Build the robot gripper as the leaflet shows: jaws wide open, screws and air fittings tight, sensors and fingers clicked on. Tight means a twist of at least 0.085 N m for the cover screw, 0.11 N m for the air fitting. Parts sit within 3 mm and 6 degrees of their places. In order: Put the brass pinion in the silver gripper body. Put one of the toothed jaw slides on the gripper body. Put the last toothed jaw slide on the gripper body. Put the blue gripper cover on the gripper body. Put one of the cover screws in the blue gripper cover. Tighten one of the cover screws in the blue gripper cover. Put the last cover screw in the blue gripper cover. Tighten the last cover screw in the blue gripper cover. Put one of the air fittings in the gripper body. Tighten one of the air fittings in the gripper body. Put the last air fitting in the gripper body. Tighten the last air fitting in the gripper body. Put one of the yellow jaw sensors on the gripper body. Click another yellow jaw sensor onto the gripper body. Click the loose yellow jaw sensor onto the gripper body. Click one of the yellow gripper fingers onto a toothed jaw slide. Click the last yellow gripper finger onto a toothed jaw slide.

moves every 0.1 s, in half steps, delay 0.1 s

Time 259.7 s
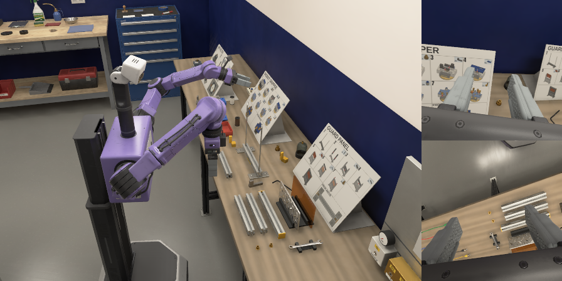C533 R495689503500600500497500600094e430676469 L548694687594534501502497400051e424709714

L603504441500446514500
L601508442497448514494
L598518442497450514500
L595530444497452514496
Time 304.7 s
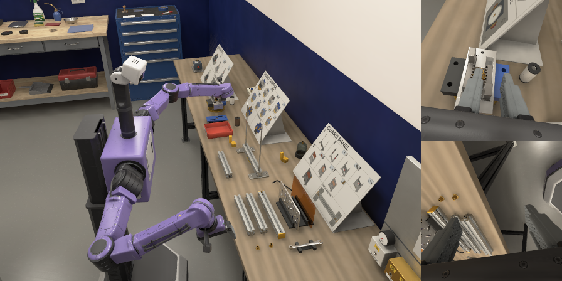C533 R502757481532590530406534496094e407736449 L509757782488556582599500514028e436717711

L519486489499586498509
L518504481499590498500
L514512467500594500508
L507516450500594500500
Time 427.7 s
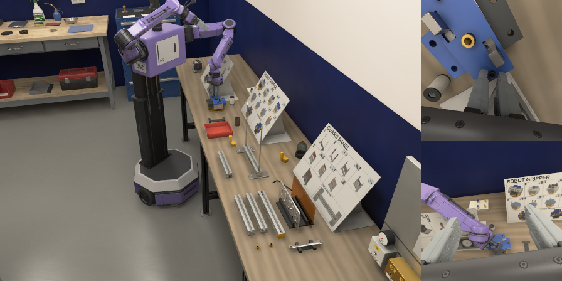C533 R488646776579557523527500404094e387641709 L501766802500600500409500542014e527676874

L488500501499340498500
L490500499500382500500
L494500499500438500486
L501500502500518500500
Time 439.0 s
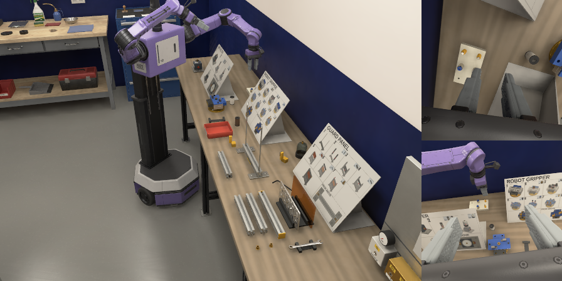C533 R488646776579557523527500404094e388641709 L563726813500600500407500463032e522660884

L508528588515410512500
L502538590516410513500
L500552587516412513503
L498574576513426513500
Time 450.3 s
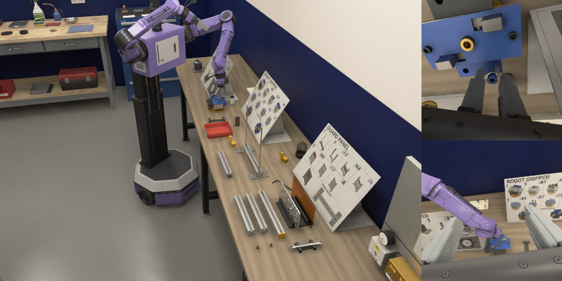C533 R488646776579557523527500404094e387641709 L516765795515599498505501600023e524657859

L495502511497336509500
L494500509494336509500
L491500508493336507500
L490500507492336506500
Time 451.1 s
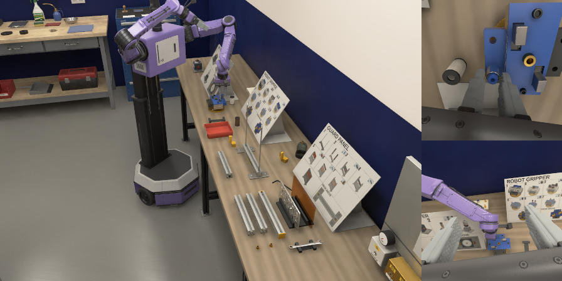C533 R488646776579557523527500404094e387641709 L513765797500600505401500488023e526667864

L492500496492342496500
L495500496495384496500
L496500498496440498476
L500500500499520498500
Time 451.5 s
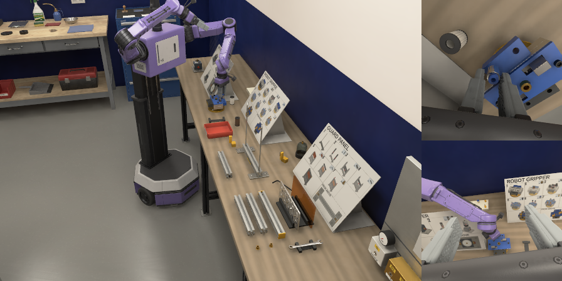C533 R488646776579557523527500404094e387641709 L512765796499600500437500422023e527672869

L505500504499586498500
L508500504500632500500
L511500505500654500500
L511500502500662500500
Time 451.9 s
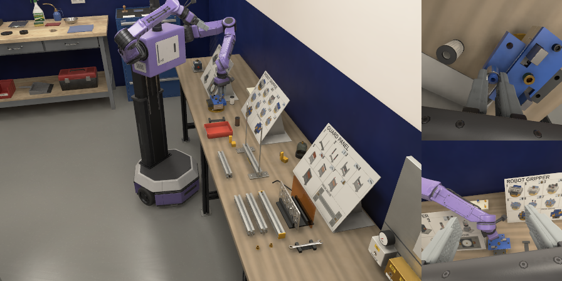C533 R488646776579557523527500404094e387641709 L513765796500600500412500453016e527671869

L510500501500664500500
L511500498500664500500
L509500496500664500500
L508500494500664500500
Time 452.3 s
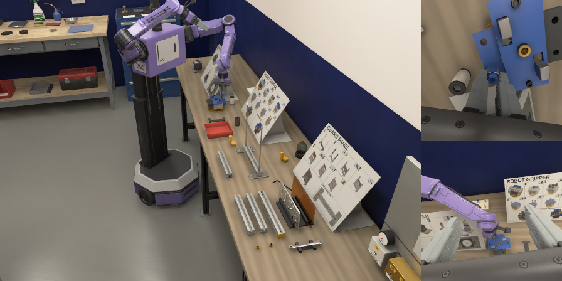C533 R488646776579557523527500404094e387641709 L514765796500600500407500537016e526667867

L507500493500664500500
L506500491500666500500
L503500491500666500500
L502500489500666500500
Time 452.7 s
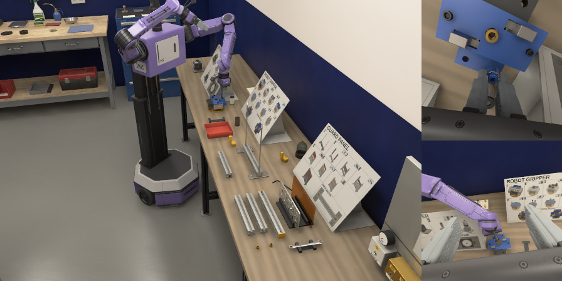C533 R488646776579557523527500404094e387641709 L515765795500600500469500595016e526664864

L501500490500658500500
L500500493500616500500
L499500496500560500510
L501500502500480500507
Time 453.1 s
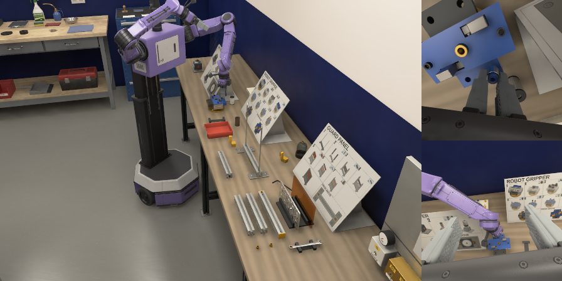C533 R488646776579557523527500404094e387641709 L515765794500600500539500592016e525661861

L503500505500414500500
L503500508500368500500
L501500512500346500500e506520523
L498500511500340500500
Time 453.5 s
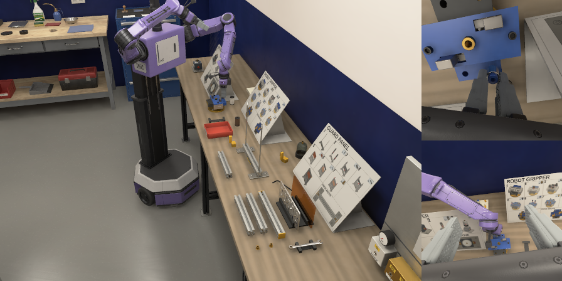C533 R488646776579557523527500404094e387641709 L515765795500600500505500600016e525662862

L495500511500336500500
L494502509500336500500
L493500507500334500500
L490500507500334500500
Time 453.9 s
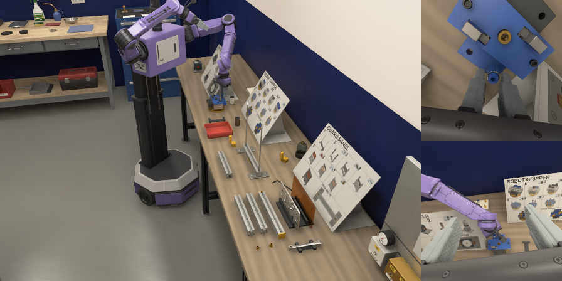C533 R488646776579557523527500404094e387641709 L515765796500600500427500569023e526665866

L489500502500336500500
L488500501500336500500
L489500498500336500500
L491500497500334500500
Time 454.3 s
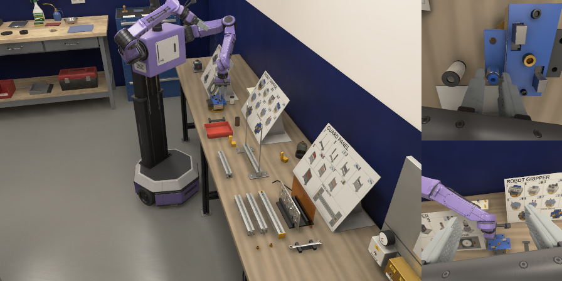C533 R488646776579557523527500404094e387641709 L513765796500600500400500499023e527668868

L492500496500342500500
L493500497500384500500
L496500498500440500476
L500500500500518500500
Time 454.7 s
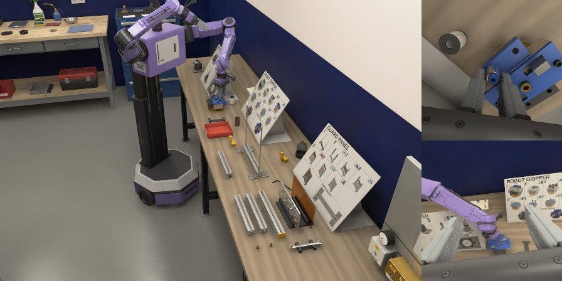C533 R488646776579557523527500404094e387641709 L512765796500600500437500423019e527671869

L505500504500586500500
L508500504500632500500
L511500505500654500500
L511500502500662500500e498484497
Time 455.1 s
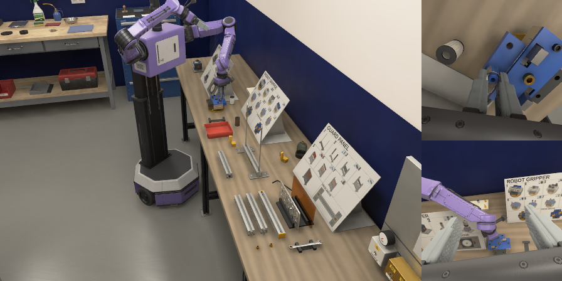C533 R488646776579557523527500404094e387641709 L513765796500600500411500454017e527670869

L510500501500664500500e497484492
L511500498500664500500
L509500496500664500500
L508500494500664500500
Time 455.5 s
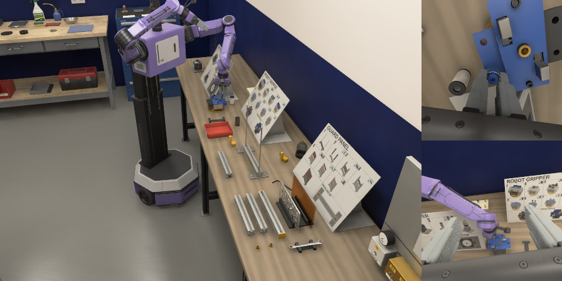C533 R488646776579557523527500404094e387641709 L514765796500600500407500537016e526667867

L507500493500664500500
L506500491500666500500
L503500491500666500500
L501500490500666500500
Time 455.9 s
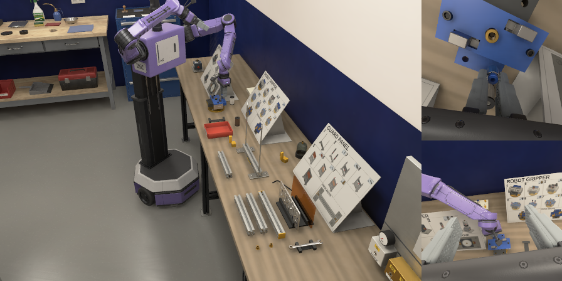C533 R488646776579557523527500404094e387641709 L515765795500600500469500595016e526664865

L501500490500658500500
L500500493500616500500
L499500496500568500500
hold
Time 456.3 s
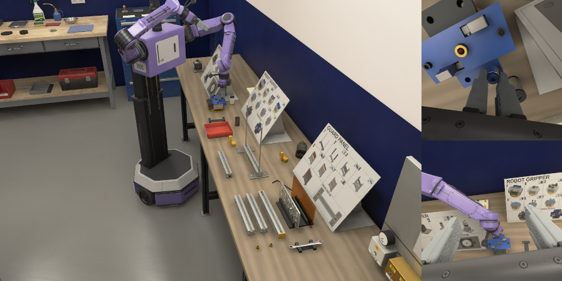C533 R488646776579557523527500404094e387641709 L515766794500600500544500590016e525662862

hold
hold
hold
L502500503500452500510
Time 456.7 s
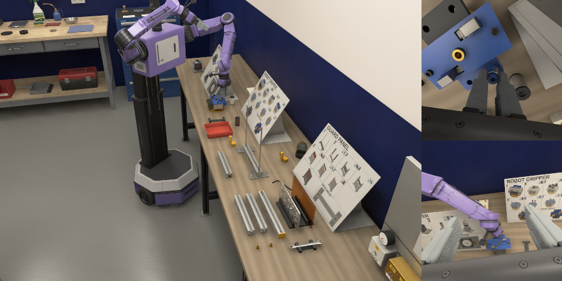C533 R488646776579557523527500404094e387641709 L515766794500600500551500586016e525661861

L503500508500404500507
L502500511500362500500
L499500510500344500500
L497500509500338500500
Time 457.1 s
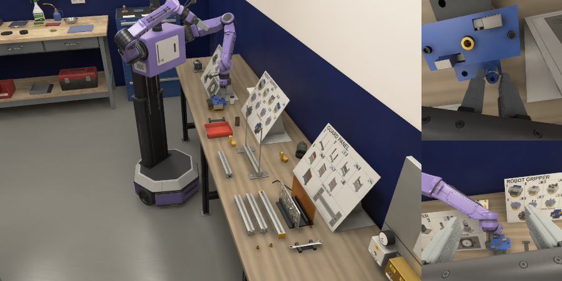C533 R488646776579557523527500404094e387641709 L516766794500600500516500599024e525662862

L495500511500336500500
L494500509500336500500
L493500507500336500500
L492500506500334500500
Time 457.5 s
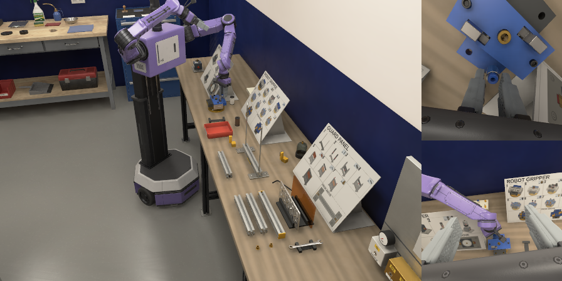C533 R488646776579557523527500404094e387641709 L515765796500600500427500569024e526665865

L489500505500334500500e504526517
L488500501500334500500e504526514
L487500499500336500500e504530509
L489500495500336500500
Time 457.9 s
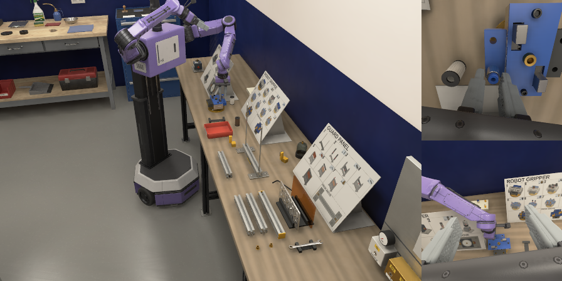C533 R488646776579557523527500404094e387641709 L513766797500600500401500488024e527668868

L491500494500344500500
L495500496500384500500
L496500498500438500476
L501500502500518500500
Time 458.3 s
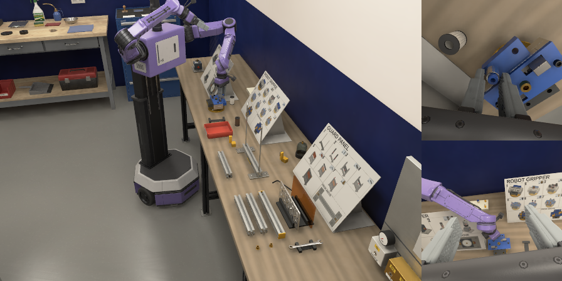C533 R488646776579557523527500404094e387641709 L512766796500600500437500423021e527672869

L503500505500584500500
L506500506500632500500
L509500506500654500500
L509500503500662500500
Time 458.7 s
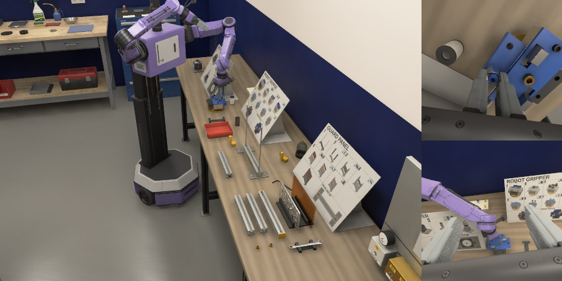C533 R488646776579557523527500404094e387641709 L513766796500600500412500453016e527671869

L511500502500664500500
L512500499500664500500
L511500498500664500500
L508500494500664500500
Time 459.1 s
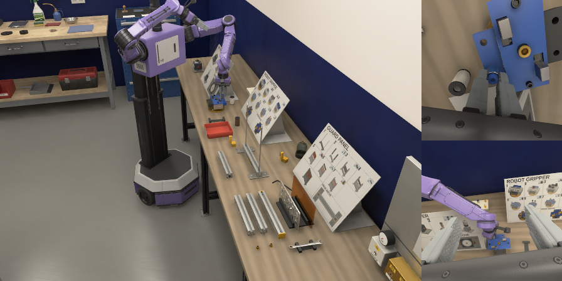C533 R488646776579557523527500404094e387641709 L514766796500600500407500537016e526667867

L507500493500666500500
L506500491500666500500
L505500489500666500500
L502500489500666500500
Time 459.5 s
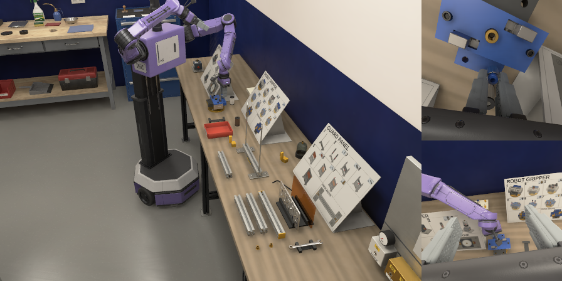C533 R488646776579557523527500404094e387641709 L515766795500600500469500595016e526664864

L501500490500656500500
L500500493500616500500
L501500497500560500510
L501500502500482500507
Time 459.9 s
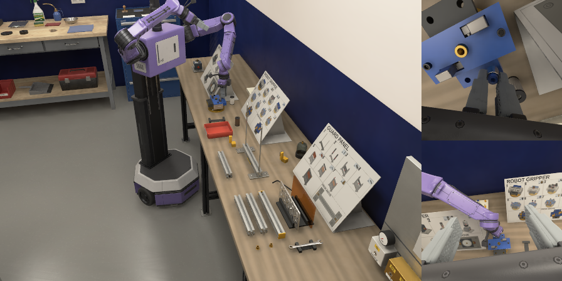C533 R488646776579557523527500404094e387641709 L515766794500600500544500590016e525661861

L502500506500414500500
L501500509500368500500
L499500510500346500500
L498500511499340498500
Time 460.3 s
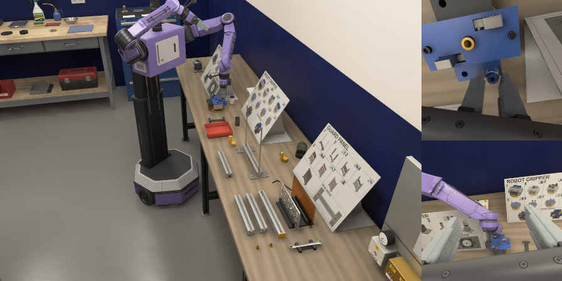C533 R488646776579557523527500404094e387641709 L515766795500600500505500600023e525662862

L495500511499336498500
L494500509500336500500e506522523
L493500507500334500500e506524523
L491500504500336500500
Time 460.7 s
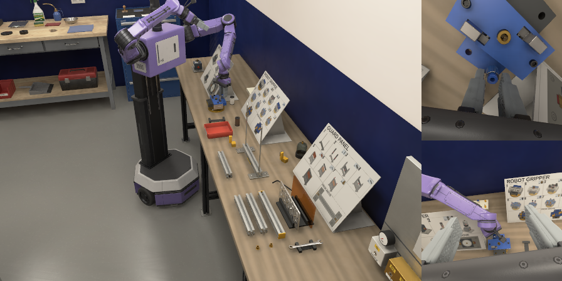C533 R488646776579557523527500404094e387641709 L515766796500600500427500569023e526664865

L489500505500336500500
L488500501500336500500
L489500498500334500500
L489500495500334500500
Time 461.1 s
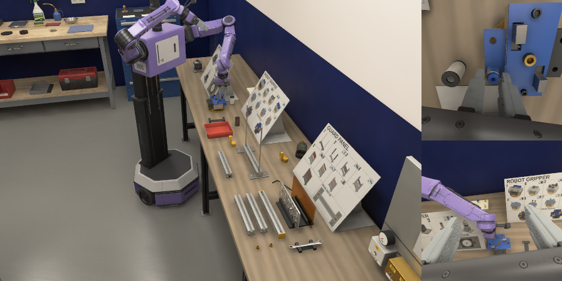C533 R488646776579557523527500404094e387641709 L513766797500600500401500488023e527668868

L491500494500342500500
L493500497500384500500
L496500498500440500477
L501500502500518500500
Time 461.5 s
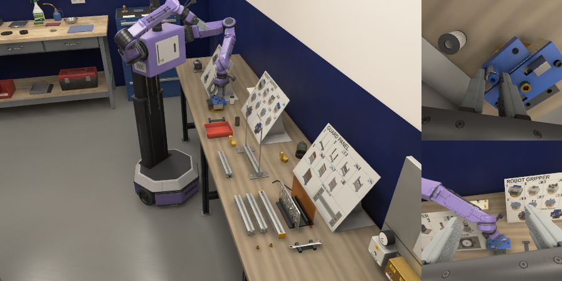C533 R488646776579557523527500404094e387641709 L512766796500600500437500423023e527671869

L505500504500586500500
L508500504500632500500
L511500505500654500500
L511500502500662500500
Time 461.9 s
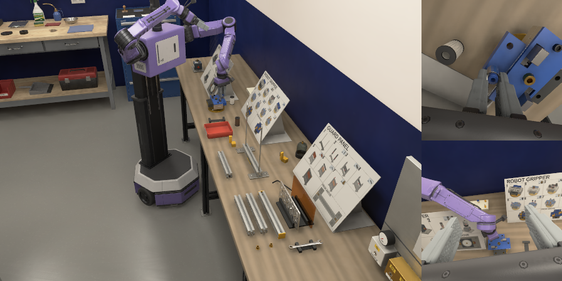C533 R488646776579557523527500404094e387641709 L513766796500600500411500454016e527670868

L512500499500664500500
L511500498500664500500
L509500496500664500500
L510500493500664500500
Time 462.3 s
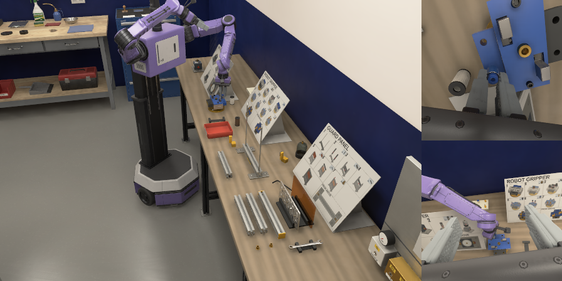C533 R488646776579557523527500404094e387641709 L514766796500600500404500527016e526666867

L507500493500666500500
L506500491500666500500
L503500491500666500500
L501500490500664500500
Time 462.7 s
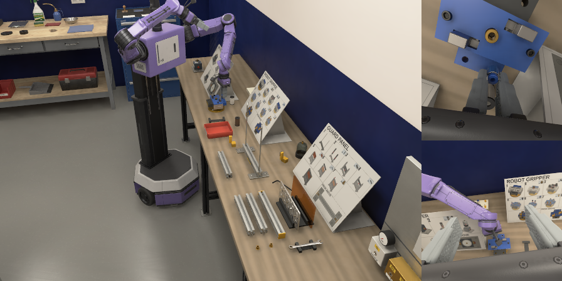C533 R488646776579557523527500404094e387641709 L515766795500600500470500595016e526663864

L501500490500656500500
L500500493500616500500
L499500496500570500500
hold
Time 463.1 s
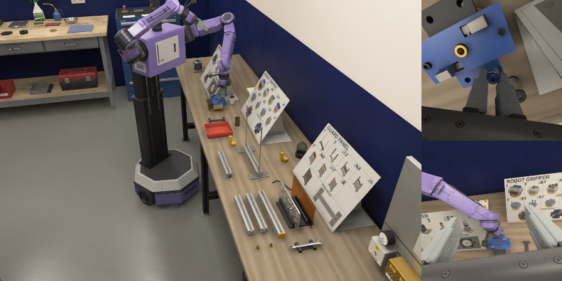C533 R488646776579557523527500404094e387641709 L515766794500600500539500592016e525661861

hold
hold
hold
L502500503500450500510
